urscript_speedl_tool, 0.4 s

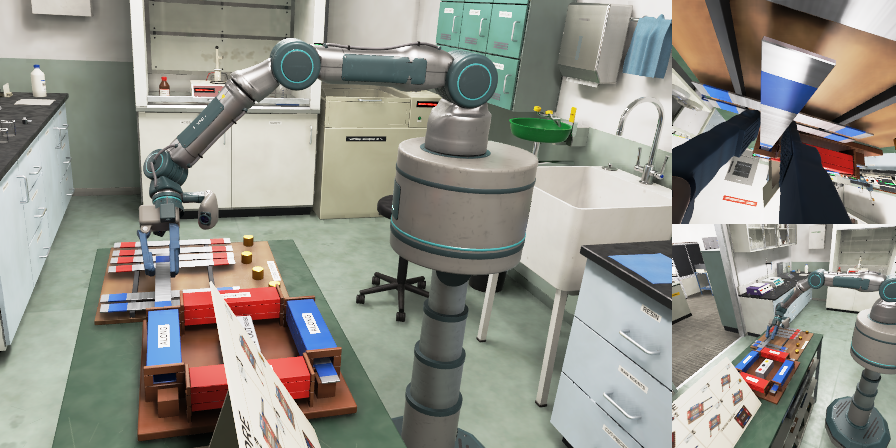R -316 547 1137, 20 67 -71, 96 0 26, 29. Base. Camera 1492, 2 35 94, 100 -6 0

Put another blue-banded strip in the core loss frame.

speedl(in_tool([-0.015, -0.001, 0.020, -0.02, 0.01, -0.01]), a=5)
rq_move(255)
set_base([0.000, 0.000, 0.000])
